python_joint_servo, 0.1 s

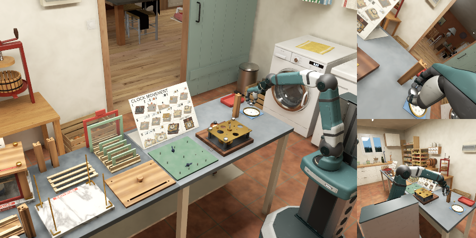R joints 87 15 100 28 -1, 107 -574 150, -1 -1 -100, 7 -100 1, 18, tips 15 30 124, 21 63 126, 4 63 125. Torso joints 471. Base. Camera 1505 780 1186, -45 -72 -53, -86 52 3
arm.servo_j([1.515, 0.262, 1.745, 0.483, -0.015])
arm.gripper.move(0.018)
arm.move_thumb(0.015, 0.030, 0.124)
arm.move_index(0.021, 0.063, 0.126)
arm.move_middle(0.004, 0.063, 0.125)
torso.move(0.471)
base.move(0.000, 0.000, 0.000)

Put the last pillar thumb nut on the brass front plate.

arm.servo_j([1.434, 0.161, 1.887, 0.448, -0.004])
arm.gripper.move(0.003)
arm.move_thumb(0.016, 0.037, 0.122)
arm.move_index(0.020, 0.058, 0.124)
arm.move_middle(0.004, 0.060, 0.124)
